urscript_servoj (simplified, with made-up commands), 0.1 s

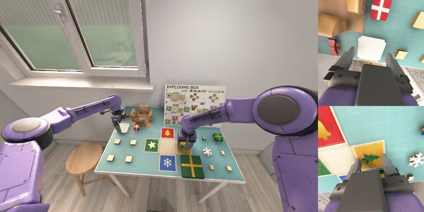R joints 132 0 20 100 -15 -43 46, 494 -122 24, 0 0 -100, 1 -100 0, 62. L joints 100 42 63 72 -50 -88 -37, 605 304 47, 0 0 -100, -100 -1 0, 94. Torso joints 669. Base. Camera 135 6 625, 77 6 -64, 7 -100 0
right: servoj([2.2951, 0.0067, 0.3525, 1.7393, -0.2645, -0.7442, 0.7949])
right: rq_move(86)
left: servoj([1.7537, 0.7293, 1.0950, 1.2525, -0.8773, -1.5288, -0.6540])
left: rq_move(0)
set_torso([0.669])
set_base([0.000, 0.000, 0.0000])

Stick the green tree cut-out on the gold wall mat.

right: rq_move(176)
set_base([0.000, 0.000, 0.0002])
